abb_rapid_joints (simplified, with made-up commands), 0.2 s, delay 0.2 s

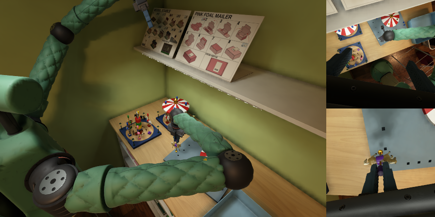R joints 99 49 -111 113 -91 75 61, 715 -219 155, 0 0 -100, 4 -100 0, 11. L joints 131 22 -87 75 127 -95 18, 738 -31 832, 12 -33 -94, -71 -69 15, 110. Torso joints 729. Base. Camera 88 -685 968, 60 55 -58, 66 -75 -4
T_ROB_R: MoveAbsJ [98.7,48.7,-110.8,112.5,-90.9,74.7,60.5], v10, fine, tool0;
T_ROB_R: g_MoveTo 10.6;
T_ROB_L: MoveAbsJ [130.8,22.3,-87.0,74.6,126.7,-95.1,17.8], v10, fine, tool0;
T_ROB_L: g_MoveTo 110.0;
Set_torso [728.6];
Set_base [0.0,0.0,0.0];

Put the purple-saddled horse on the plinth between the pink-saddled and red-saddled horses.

T_ROB_R: MoveAbsJ [98.3,44.1,-109.0,111.7,-90.0,75.5,46.6], v150, fine, tool0;
T_ROB_R: g_MoveTo 0.1;
T_ROB_L: MoveAbsJ [130.8,22.2,-87.0,74.5,126.7,-95.1,17.9], v10, fine, tool0;
